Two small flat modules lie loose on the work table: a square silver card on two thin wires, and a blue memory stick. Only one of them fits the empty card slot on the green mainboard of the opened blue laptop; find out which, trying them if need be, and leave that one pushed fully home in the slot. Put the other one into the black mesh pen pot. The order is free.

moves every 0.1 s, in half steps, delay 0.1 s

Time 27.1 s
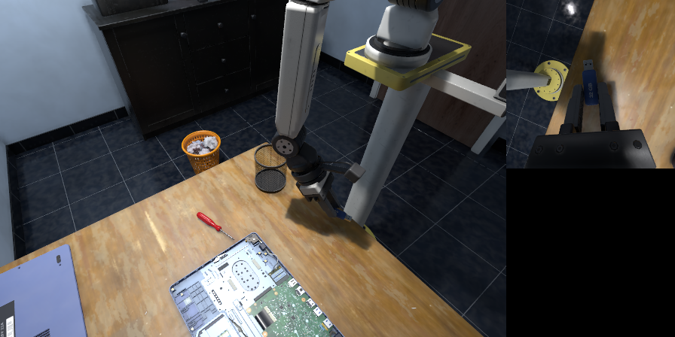C546 R541623340551582474453502412018

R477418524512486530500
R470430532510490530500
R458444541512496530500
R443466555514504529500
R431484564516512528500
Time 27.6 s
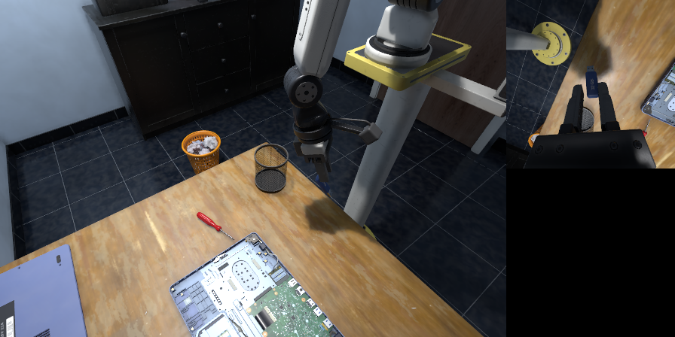C546 R534604348530595489463501407018

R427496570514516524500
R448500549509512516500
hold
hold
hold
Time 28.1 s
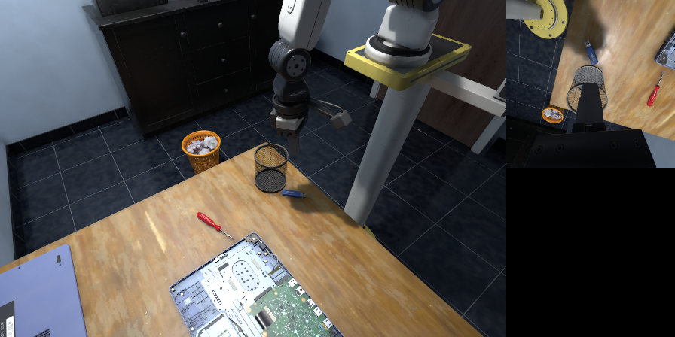C546 R520601361512599495454502411000

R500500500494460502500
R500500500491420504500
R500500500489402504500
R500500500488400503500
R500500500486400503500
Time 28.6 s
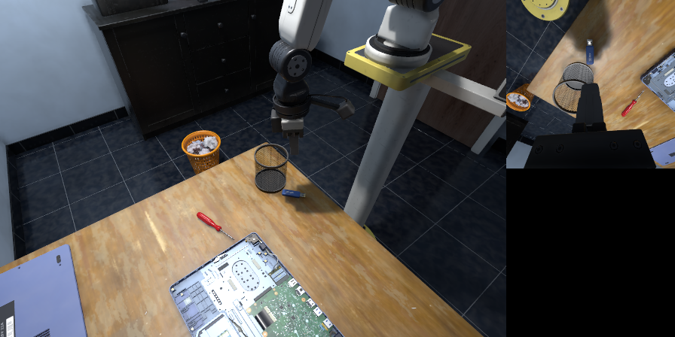C546 R520601361512599496498496400000

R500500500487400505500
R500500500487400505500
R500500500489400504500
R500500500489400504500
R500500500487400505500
